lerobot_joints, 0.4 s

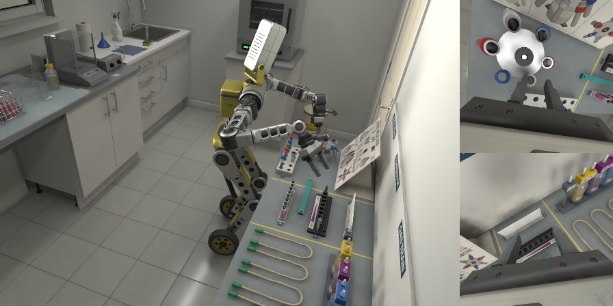R joints 102 100 -86 113 -116 73 44, 419 -546 1050, 61 -35 -71, -50 -87 0, 64. L joints 69 16 -65 99 -112 95 69, 439 -23 919, 13 -24 -96, -12 -97 23, 33. Torso joints 369. Base. Camera 210 -1793 1886, -12 83 -55, 98 19 6
{"right_j1.pos": 102.2, "right_j2.pos": 100.0, "right_j3.pos": -85.5, "right_j4.pos": 113.0, "right_j5.pos": -116.0, "right_j6.pos": 72.6, "right_j7.pos": 43.7, "right_grip.pos": 58, "left_j1.pos": 68.8, "left_j2.pos": 16.0, "left_j3.pos": -65.4, "left_j4.pos": 99.1, "left_j5.pos": -112.3, "left_j6.pos": 94.7, "left_j7.pos": 68.7, "left_grip.pos": 30, "t1.pos": 368.9, "forward.pos": 0.0, "left.pos": 0.0, "turn_left.pos": 0.0}

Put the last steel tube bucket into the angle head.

{"right_j1.pos": 102.2, "right_j2.pos": 100.0, "right_j3.pos": -85.6, "right_j4.pos": 113.0, "right_j5.pos": -116.0, "right_j6.pos": 72.6, "right_j7.pos": 43.7, "right_grip.pos": 58, "left_j1.pos": 68.0, "left_j2.pos": 16.2, "left_j3.pos": -66.1, "left_j4.pos": 105.5, "left_j5.pos": -113.0, "left_j6.pos": 89.7, "left_j7.pos": 58.8, "left_grip.pos": 30, "t1.pos": 368.9, "forward.pos": -0.1, "left.pos": 0.0, "turn_left.pos": 0.0}
